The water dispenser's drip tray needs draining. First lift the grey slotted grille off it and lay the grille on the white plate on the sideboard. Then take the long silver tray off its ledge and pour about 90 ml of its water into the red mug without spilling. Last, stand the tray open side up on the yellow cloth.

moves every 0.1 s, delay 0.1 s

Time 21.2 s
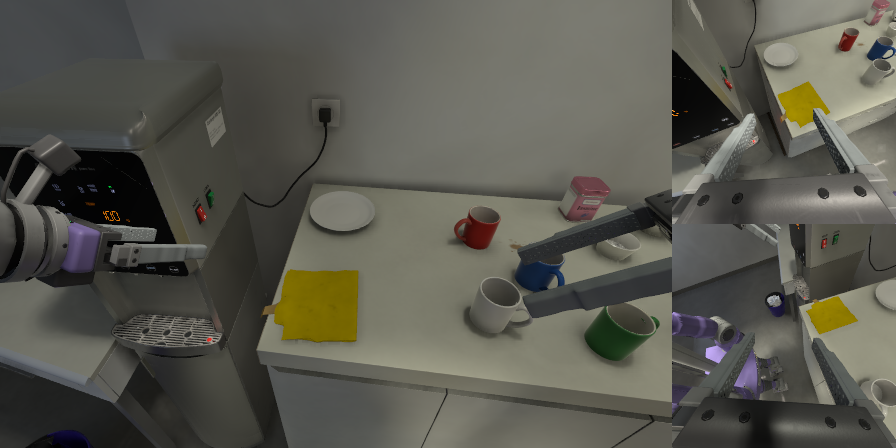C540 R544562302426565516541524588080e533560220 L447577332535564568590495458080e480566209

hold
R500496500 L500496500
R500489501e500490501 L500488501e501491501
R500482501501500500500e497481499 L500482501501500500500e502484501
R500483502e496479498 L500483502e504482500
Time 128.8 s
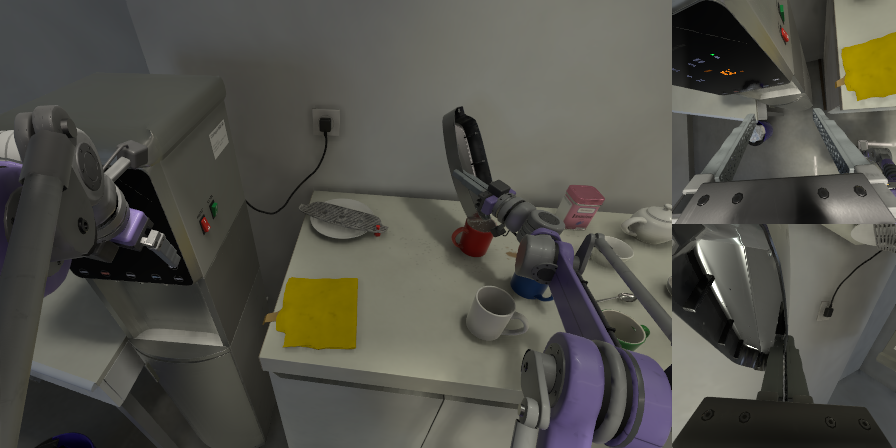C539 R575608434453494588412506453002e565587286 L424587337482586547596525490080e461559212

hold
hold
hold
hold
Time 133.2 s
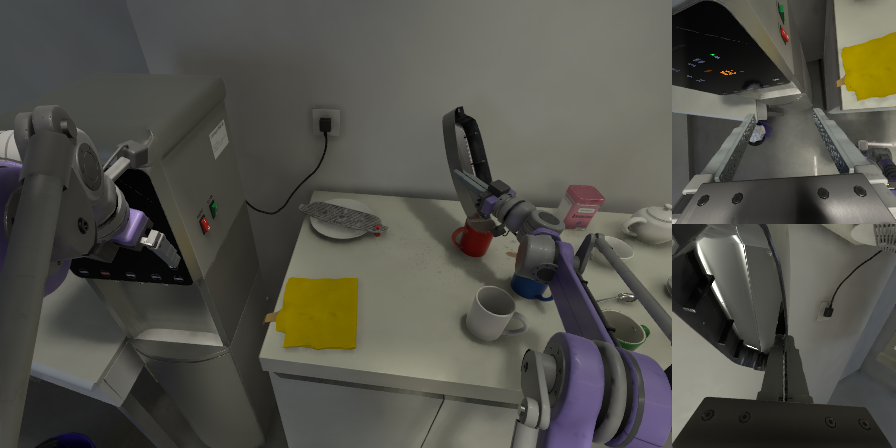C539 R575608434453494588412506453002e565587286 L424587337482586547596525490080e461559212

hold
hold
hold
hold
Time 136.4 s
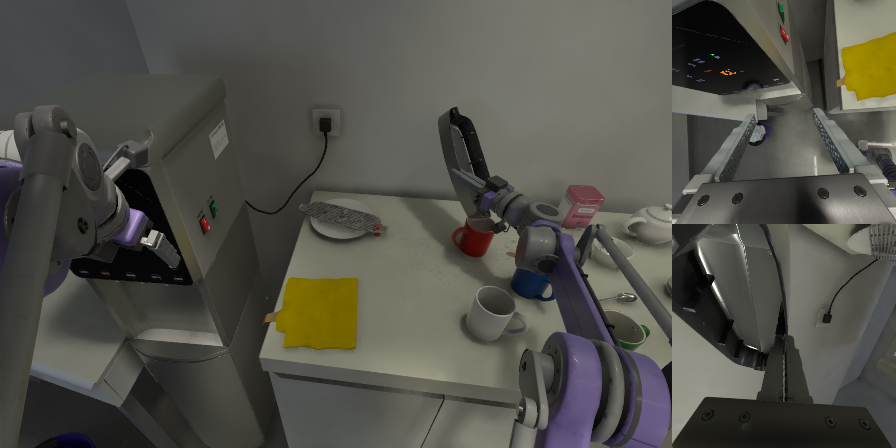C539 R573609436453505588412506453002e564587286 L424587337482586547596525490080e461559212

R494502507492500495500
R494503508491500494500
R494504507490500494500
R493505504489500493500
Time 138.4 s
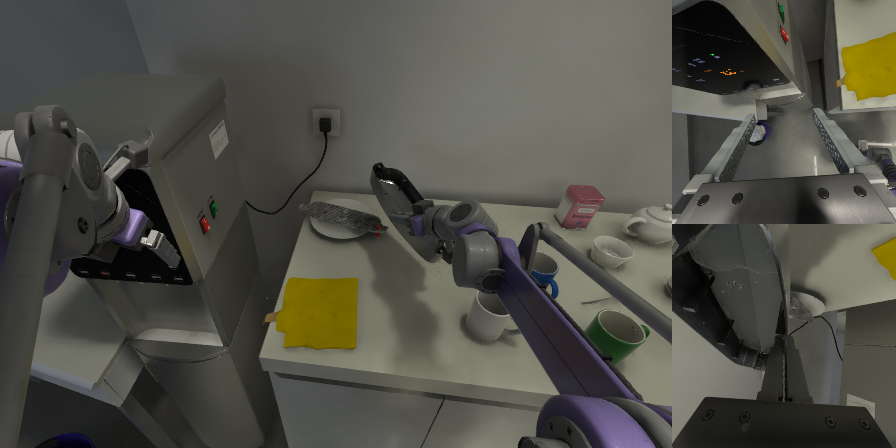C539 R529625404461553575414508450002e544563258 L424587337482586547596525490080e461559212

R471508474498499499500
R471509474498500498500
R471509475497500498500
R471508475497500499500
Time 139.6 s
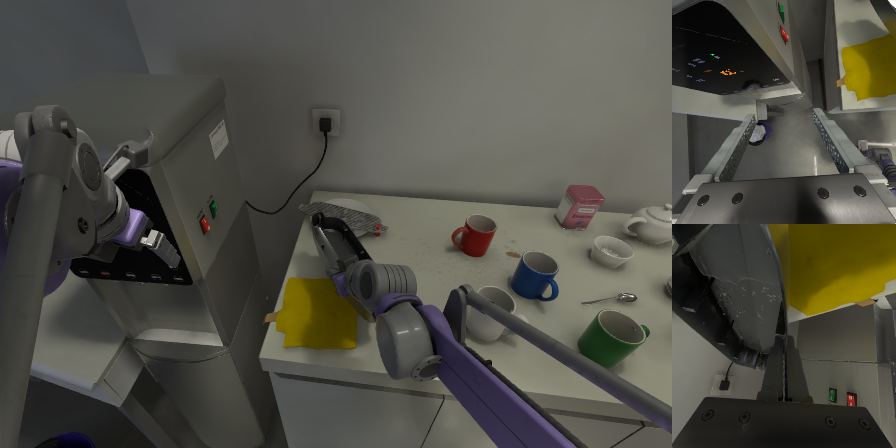C539 R490638369465564569414507450002e540557237 L424587337482586547596525490080e461559212

R477507480498499499500
R480507483498499499500
R484507486498500499500
R489508489498500498500
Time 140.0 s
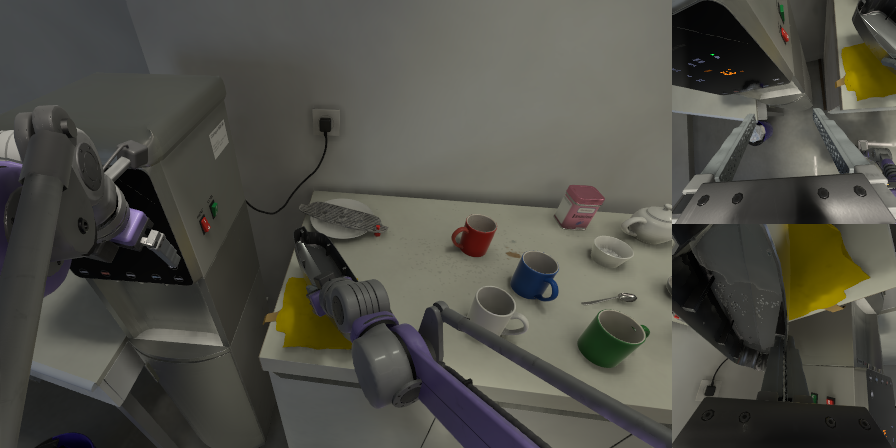C539 R482641363466566567414507449002e540556235 L424587337482586547596525490080e461559212

R493509492497500498500
R495510495497499498500
R497511497497499498500
R499511498497500499500
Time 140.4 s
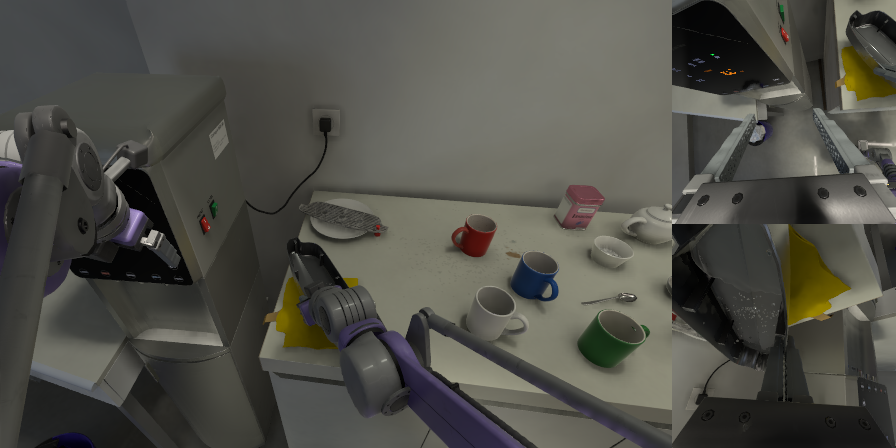C539 R480646360467570563415507448002e539557237 L424587337482586547596525490080e461559212

R500510499498500499500
R500510500498500498500
R501510499497500498500
R501510499497500498500
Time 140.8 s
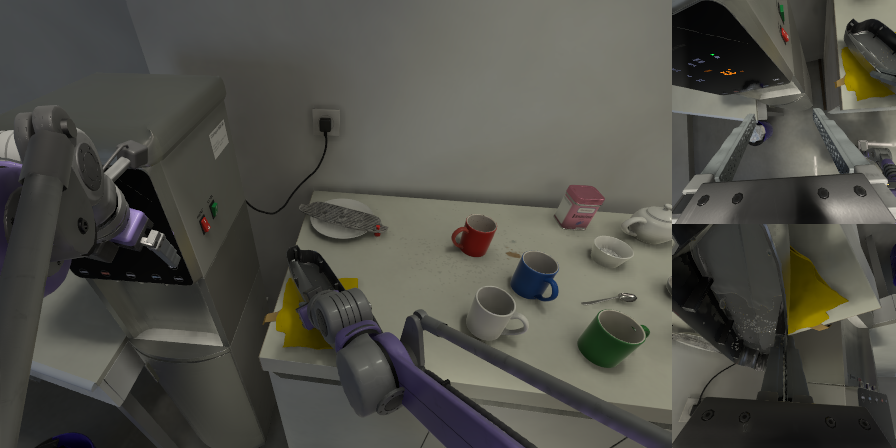C539 R480650360469573560415507448002e537557240 L424587337482586547596525490080e461559212

R501511500498500498500
R500510500
R500508499499500499500
R500506499
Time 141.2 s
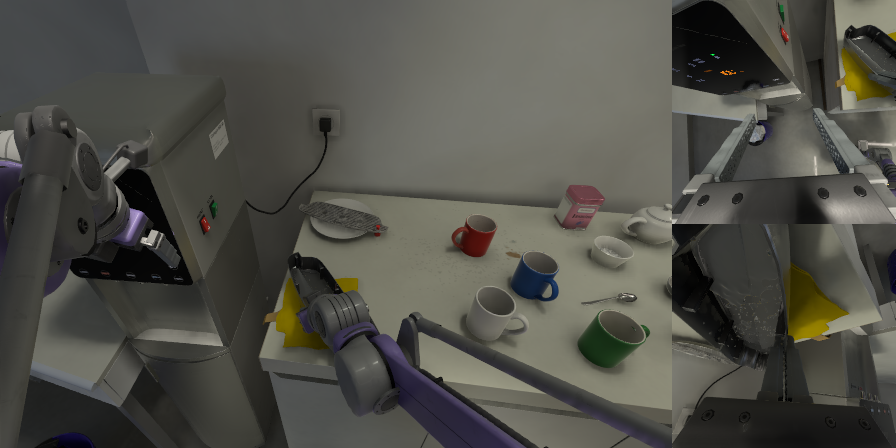C539 R480654359470575559415507448002e536558243 L424587337482586547596525490080e461559212

R500505500500500500528
hold
hold
hold
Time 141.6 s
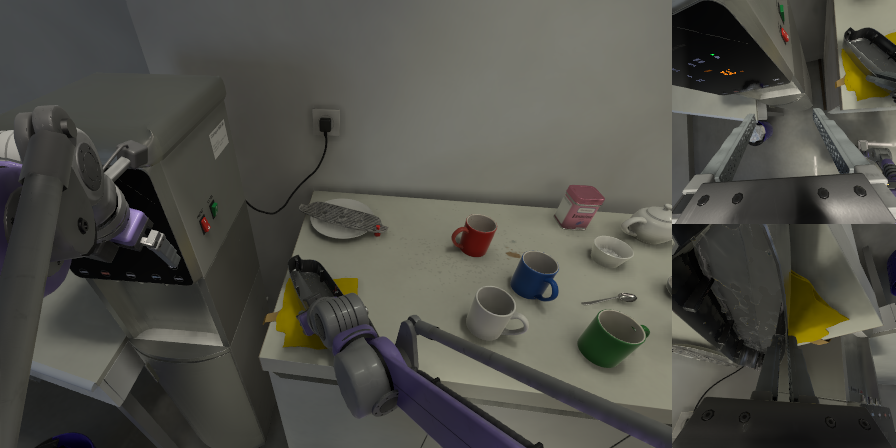C539 R480656359470575559415507448024e536558244 L424587337482586547596525490080e461559212

hold
hold
hold
hold
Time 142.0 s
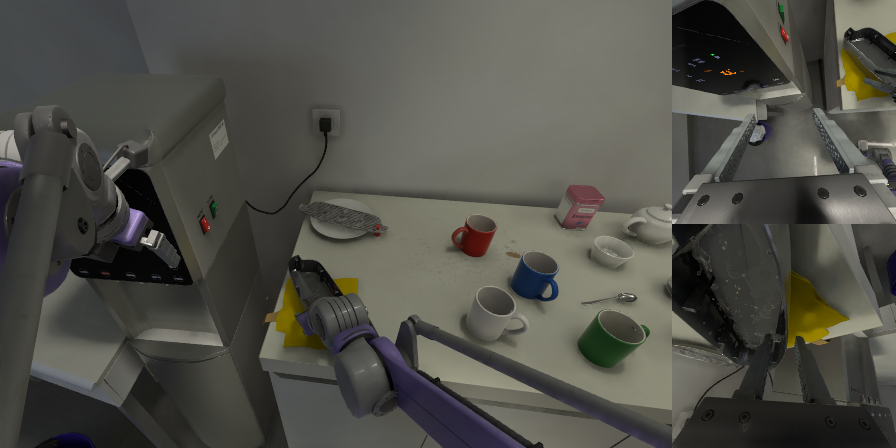C539 R480656359470575559415507448030e536558244 L424587337482586547596525490080e461559212

hold
hold
hold
hold
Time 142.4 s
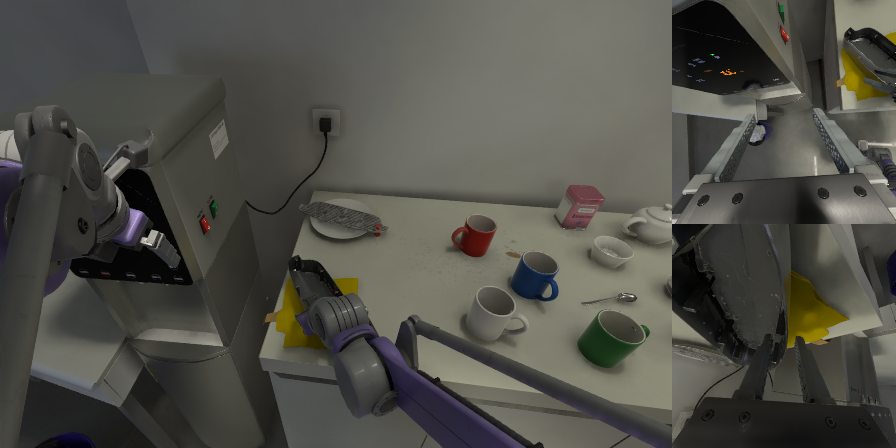C539 R480656359470575559415507448030e536558244 L424587337482586547596525490080e461559212

hold
hold
hold
hold
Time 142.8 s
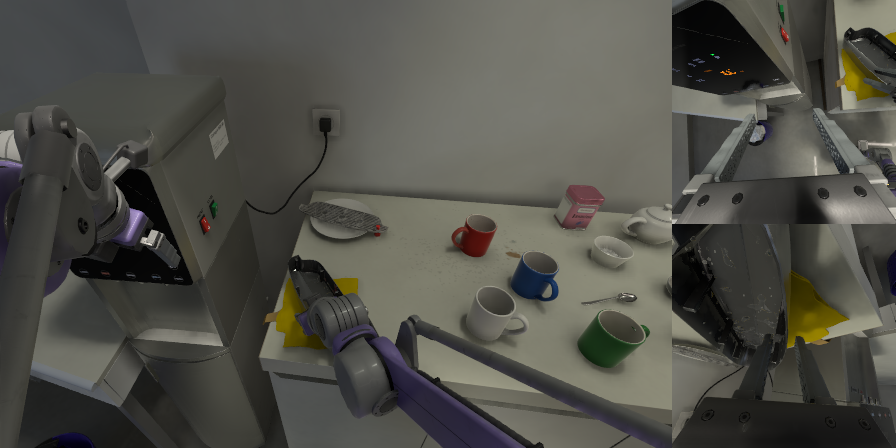C539 R480656359470575559415507448030e536558244 L424587337482586547596525490080e461559212

hold
hold
hold
hold
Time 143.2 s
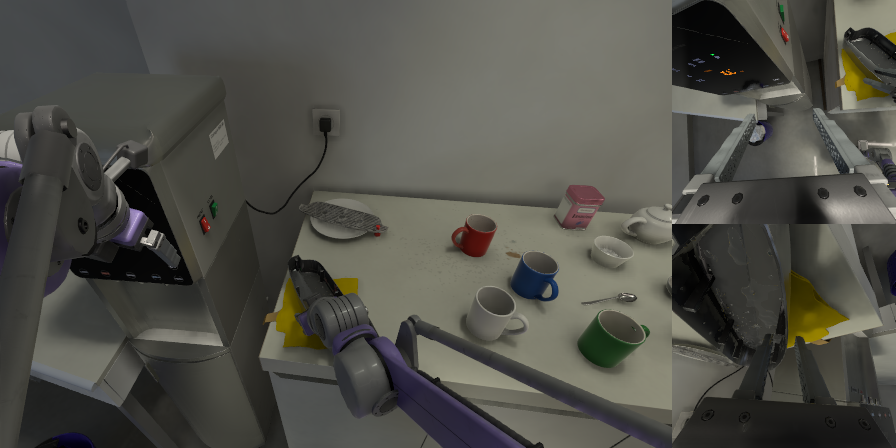C539 R480656359470575559415507448030e536558244 L424587337482586547596525490080e461559212

hold
hold
hold
hold
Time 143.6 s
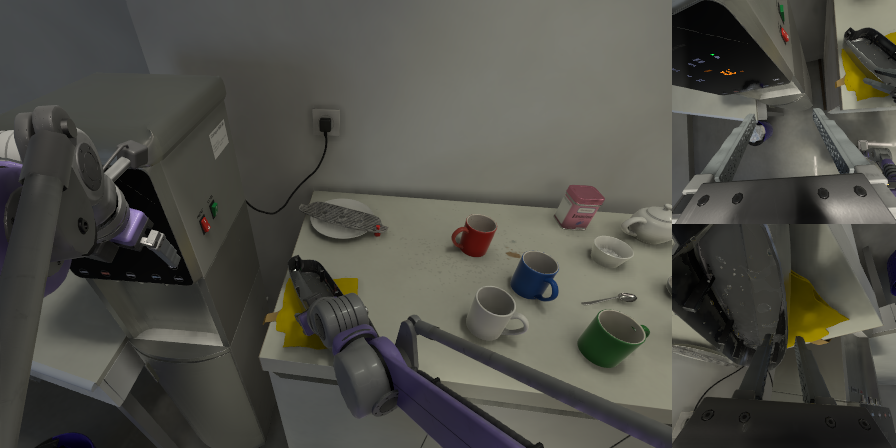C539 R480656359470575559415507448030e536558244 L424587337482586547596525490080e461559212

hold
hold
hold
hold
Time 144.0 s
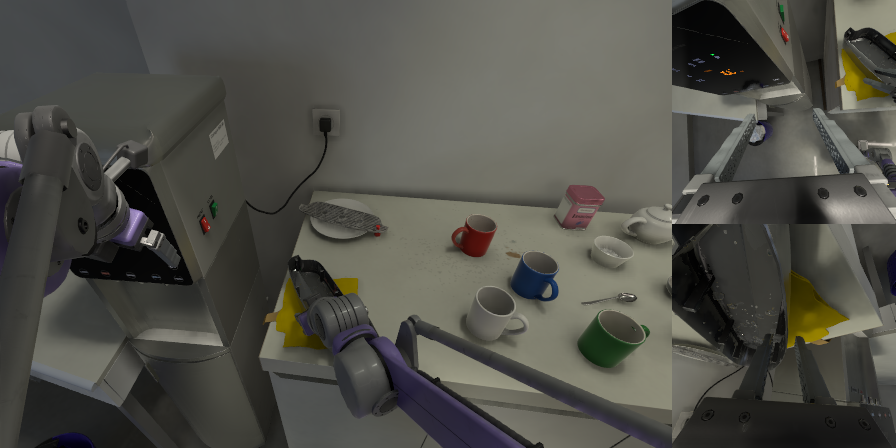C539 R480656359470575559415507448030e536558244 L424587337482586547596525490080e461559212

hold
hold
hold
hold
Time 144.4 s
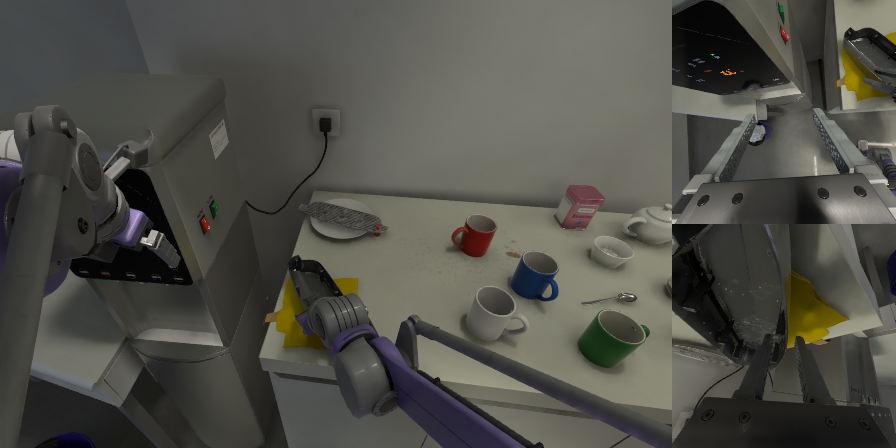C539 R480656359470575559415507448030e536558244 L424587337482586547596525490080e461559212

hold
hold
hold
hold
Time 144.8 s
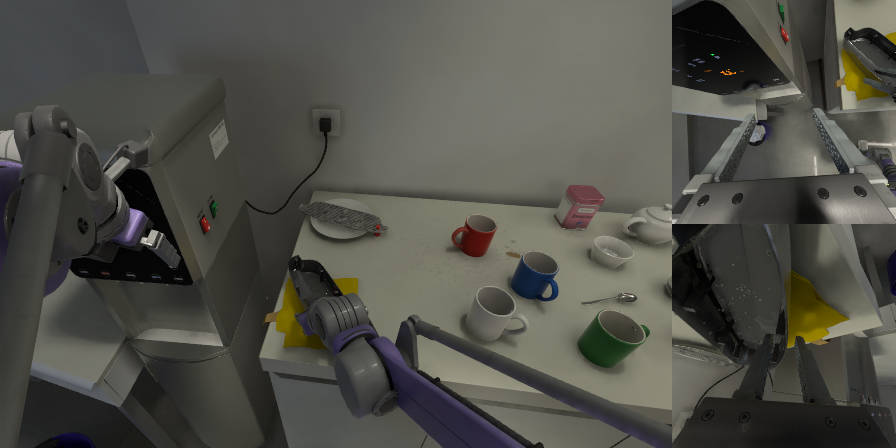C539 R480656359470575559415507448030e536558244 L424587337482586547596525490080e461559212

R500497500
R500491499
R501483497
R502477496500500500510
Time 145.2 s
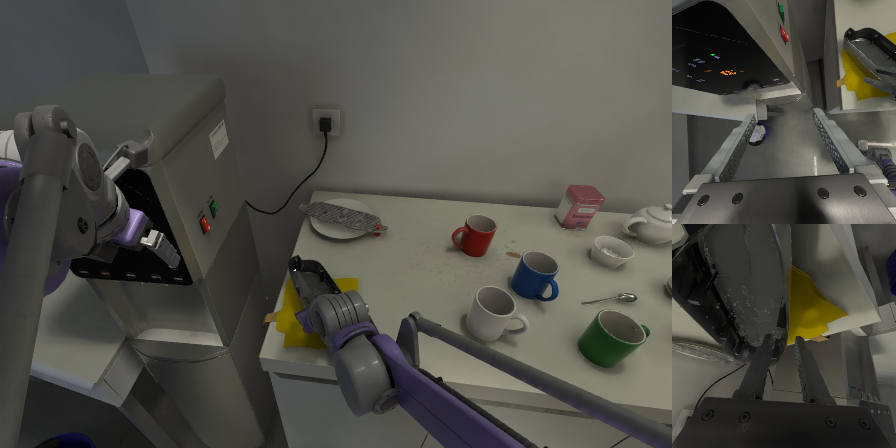C539 R480651359470575559415507448030e537557241 L424587337482586547596525490080e461559212

R502472493
R501469489500500500531
R500467484
R500466481500500500521
